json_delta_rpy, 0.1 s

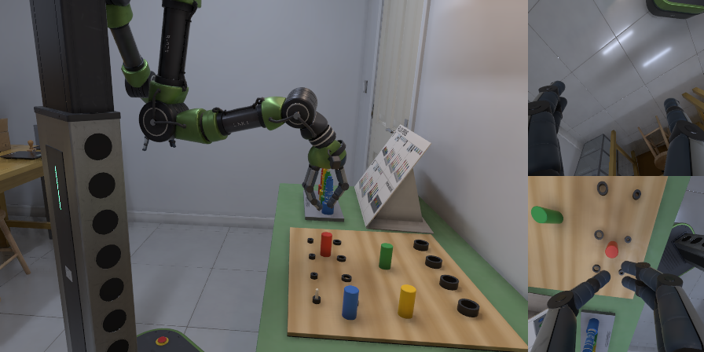R 258 -494 142, 0 -1 -100, -81 58 0, 14, tips 0 -16 145, 12 15 147, -12 15 147. L 442 594 98, 0 0 -100, -100 0 0, 126, tips 0 75 145, 12 -74 147, -12 -74 147. Base. Camera -451 -983 433, 69 68 -26, 70 -71 2

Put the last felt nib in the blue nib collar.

{"right": {"position": {"x": -18.8, "y": -12.8, "z": -4.2}, "rotation": {"roll": 0.1, "pitch": -0.1, "yaw": -3.1}}}
